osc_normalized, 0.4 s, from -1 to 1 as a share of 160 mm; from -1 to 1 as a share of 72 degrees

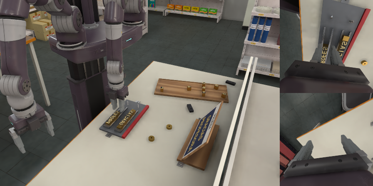R 293 -521 173, -1 1 -100, 0 100 1, 94. L 252 -117 57, -1 1 -100, 96 28 0, 29. Base. Camera 945 -686 751, -57 59 -57, 73 69 -2

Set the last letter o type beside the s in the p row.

[-0.002, 0.000, 0.001, 0.000, 0.000, 0.000, -1.00, 0.248, 0.392, 0.042, -0.001, 0.000, -0.031, 0.38, 0.000, 0.000, 0.000]
